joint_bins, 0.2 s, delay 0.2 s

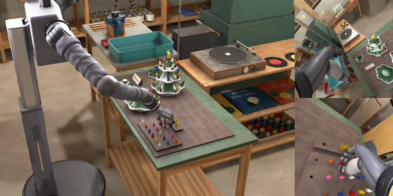R joints 43 56 -82 85 21 -42 82, 538 -374 843, 0 0 -100, 95 -31 0, 18, tips 15 31 125, 24 63 125, 6 63 125, -10 40 66, -21 39 60. L joints 83 54 -52 115 68 -100 51, 521 241 1308, 0 0 -100, -100 0 0, 96, tips 15 12 123, 21 -106 124, 4 -106 125, -13 -107 122, -28 -104 102. Torso joints 853. Base. Camera -143 -1928 2037, 30 80 -52, 94 -35 -1

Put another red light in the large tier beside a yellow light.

128 128 128 128 128 128 128 32 128 132 128 128 125 128 128 125 128 128 128 128 128 128 128 128 128 128 128 128 128 128 255 128 128 128 128 128 128 128 128 128 128 128 128 128 128 128 128 128 128 128
